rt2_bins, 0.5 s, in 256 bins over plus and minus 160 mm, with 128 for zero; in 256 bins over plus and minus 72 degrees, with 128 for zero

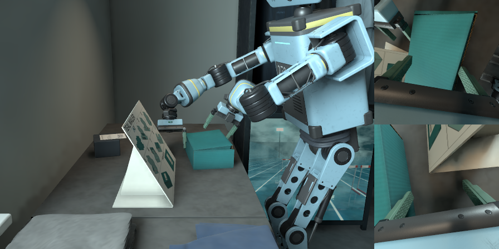R 576 -67 45, -2 52 -85, 100 5 1, 110. L 377 -36 123, 47 -23 -85, -88 -4 -47, 104. Base. Camera 640 1404 540, -9 -96 -26, -100 9 1

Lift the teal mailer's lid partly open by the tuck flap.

0 128 128 128 128 128 128 1 131 128 127 128 128 128 15 128 128 128
